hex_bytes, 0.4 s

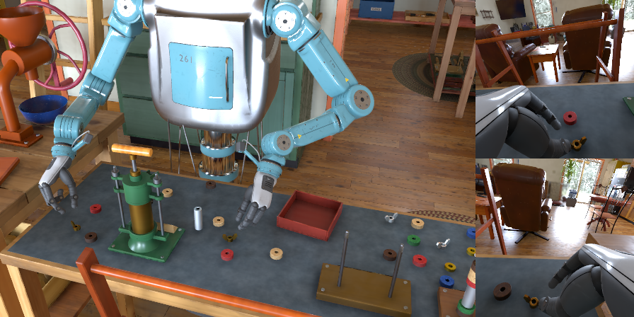R -457 727 977, 39 85 -36, -68 0 -73, 9, tips 15 30 125, 16 64 125, 6 44 74. L 7 728 914, -52 85 -9, -17 0 99, 10, tips 15 -29 125, 16 -64 125, 6 -44 74. Base. Camera 788, 0 51 86, 100 0 0

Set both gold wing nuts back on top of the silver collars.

7F580F859800800800E808008008008008008008008008007EC7F8857800800800E64800800800800800800800800800800800800
